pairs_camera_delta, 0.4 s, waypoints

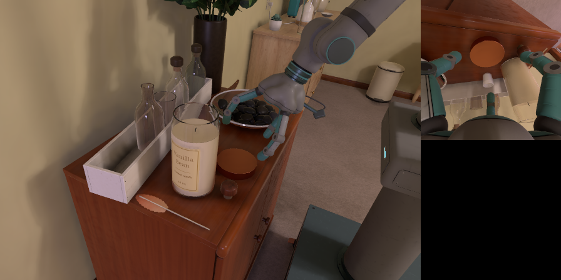R 115 -14 749, -47 74 48, -65 7 -76, 140, tips 0 -80 179, 69 40 179, -69 40 179. Camera 522, 6 -82 -56

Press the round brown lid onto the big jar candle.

position x=+3 y=+4 z=+5 rotation rx=+0.8 ry=-0.2 rz=+0.0 grip=-1 thumb thumb_x=+0 thumb_y=+0 thumb_z=+0 index index_x=+1 index_y=+0 index_z=+0 middle middle_x=+0 middle_y=+0 middle_z=-1
